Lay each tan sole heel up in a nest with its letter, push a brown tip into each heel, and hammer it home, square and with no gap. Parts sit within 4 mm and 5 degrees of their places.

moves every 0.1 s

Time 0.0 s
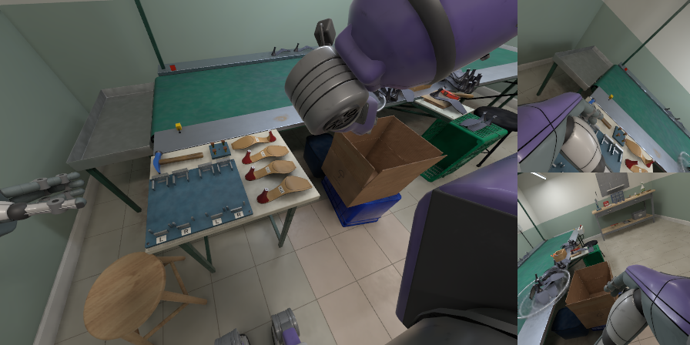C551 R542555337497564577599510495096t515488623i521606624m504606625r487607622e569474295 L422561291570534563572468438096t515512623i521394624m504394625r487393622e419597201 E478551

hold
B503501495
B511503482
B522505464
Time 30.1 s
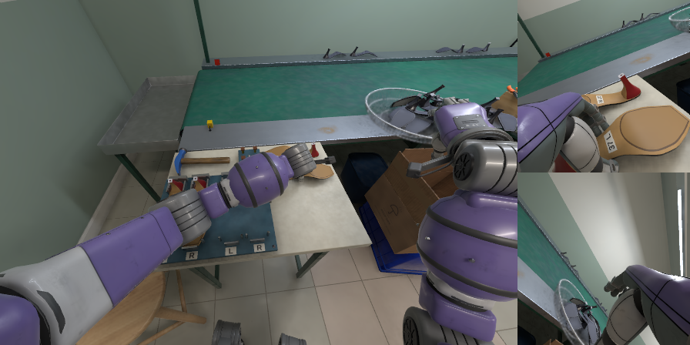C550 R604564333553571546508442581096t515488623i521606624m504606625r487607622e573597240 L536622354525597506514503401043t515483624i524424625m506425625r490460561e460581290 E510550

L499477500r500499497
L495468498500504500500e490491509
L490466495500508500500e480491510
L483475493500513500500t502489498r500499498
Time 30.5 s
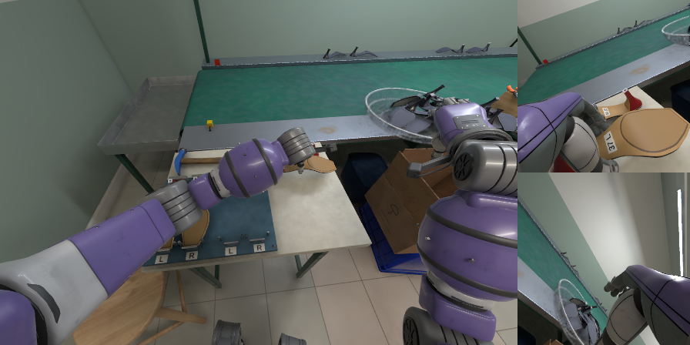C550 R604564333553571546508442581096t515488623i521606624m504606625r487607622e572597240 L533609352526596504506503400043t514483624i524424625m506425625r490459558e456578293 E510550

L478488490499517500500
L476496489499518500500
L476499489500518500500r499499499
L477500489500518500500
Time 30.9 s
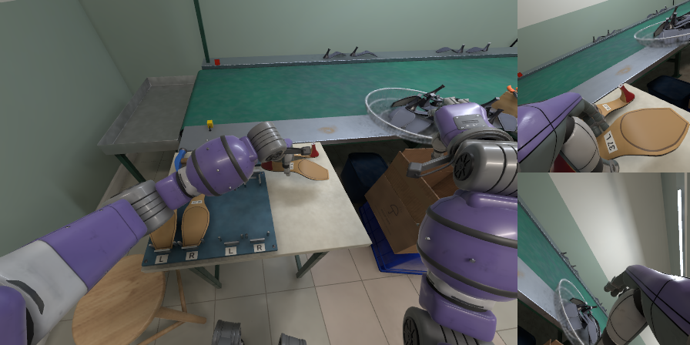C550 R604564333553571546508442581096t515488623i521606624m504606625r487607622e573597240 L523607347526597497479503402043t515483624i524424625m506425625r490458556e440578293 E510550

L476499490499518499500
L476499490499518499500
L476500489499518500500e467489496
L477500489499518500500e469487496
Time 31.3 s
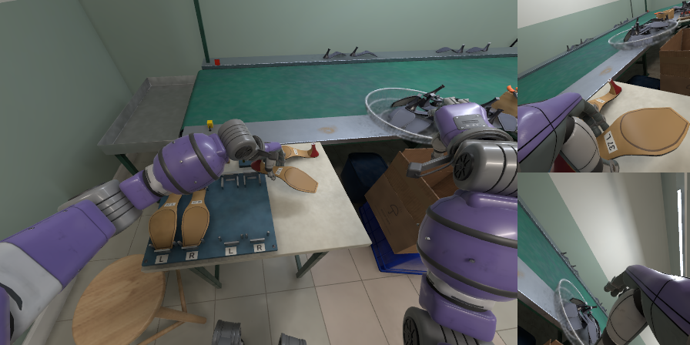C550 R604564333553571546508442581096t515488623i521606624m504606625r487607622e573597240 L513607342524596490454502411043t515483624i524424625m506425625r489457556e425575291 E510550

L477499490500518500500
L476499489500518500500
L476499489499518499500t500488498m500504499
L477499490499518499500
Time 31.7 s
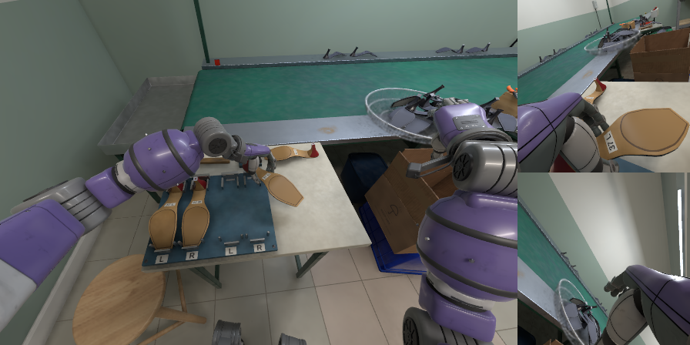C550 R604565333553571546508442581096t515488623i521606624m504606625r487607622e572597240 L502607338521596483431503427043t515483624i524424625m506425625r489457556e414570288 E510550

L477500490499518500500
L477500489499518500500
L476499489500519500500
L477499489500518500500
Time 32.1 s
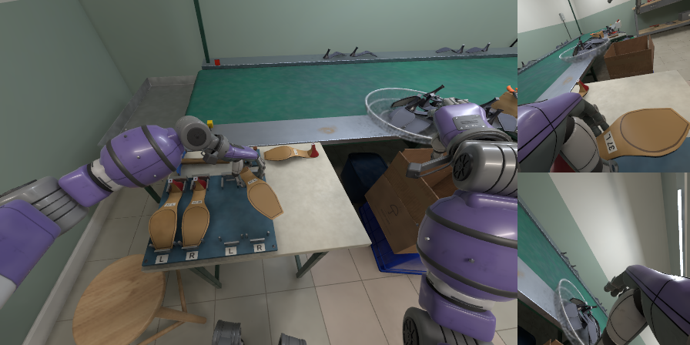C550 R604565333553571546508442581096t515488623i521606624m504606625r487607622e572597240 L492607333516596478414503448043t514483624i524424625m506425625r489457556e407567286 E510550

L477499489499518500500
L477499489499518500500
L477500489499518500500
L477501489500519500500
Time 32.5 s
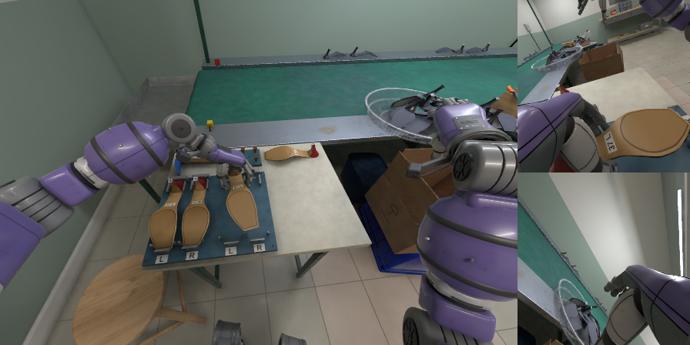C550 R604565333553571546508442581096t515488623i521606624m504606625r487607622e572597240 L482607328510596474404502473043t514482624i524424625m506425625r489457556e403564284 E510550

L478502490500518500500
L483508492499513500500
L491513495499508500500
L496509497
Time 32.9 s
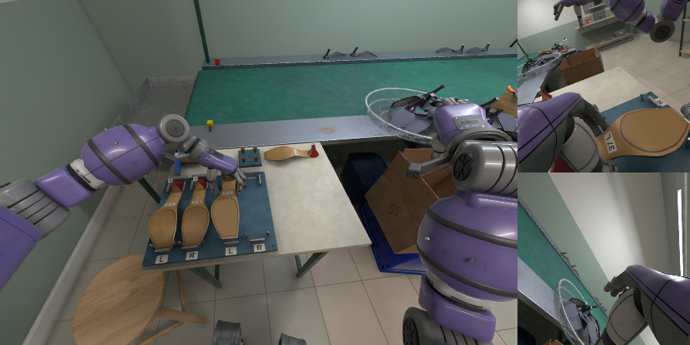C550 R604565333553571546508442581096t515488623i521606624m504606625r487607622e572597240 L476610325506596472401503490043t514483624i524424625m506425625r489457556e402564283 E510550

L499503499
hold
hold
L501506502497499498500
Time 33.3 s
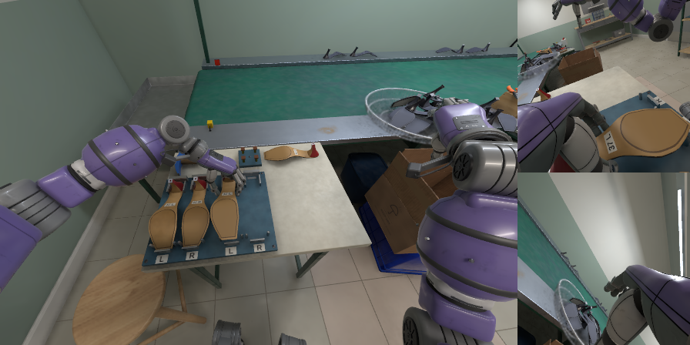C550 R604565333553571546508442581096t515488623i521606624m504606625r487607622e572597240 L476611325506596472401503490043t514482624i524424625m506425625r489457556e402565283 E510550

L501512502495498497500
L500514502496498498500
L499513501t502489498
L500512500e501502500
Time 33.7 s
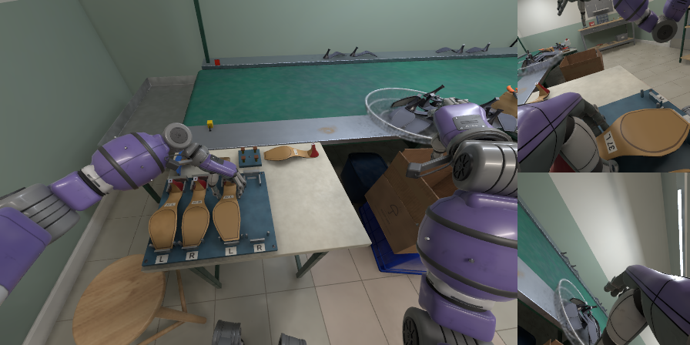C550 R604565333553571546508442581096t515488623i521606624m504606625r487607622e572597240 L476617325509594467401505487043t514483624i524424625m506425625r489457556e404567282 E510550

L500511500500500500500e501501501
hold
L500502500
hold
